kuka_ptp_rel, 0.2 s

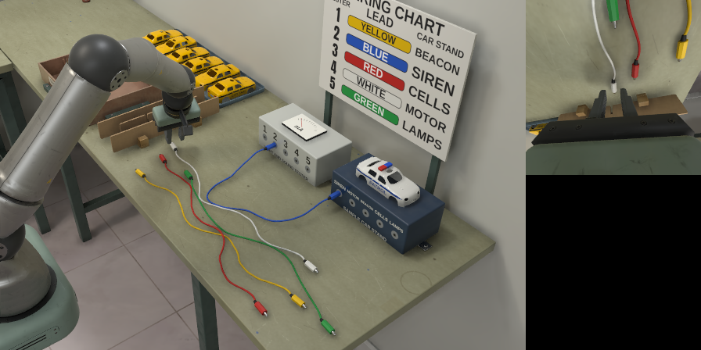R joints 15 37 42 103 -8 37 -56, 548 224 51, 6 37 -93, -98 18 0, 25. Torso joints 419. Camera -21 -924 919, 47 63 -62, 80 -60 0

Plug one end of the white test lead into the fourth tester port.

PTP_REL {A1 -1.75, A2 1.94, A3 -1.35, A4 -0.02, A5 -1.05, A6 -2.11, A7 0.76}
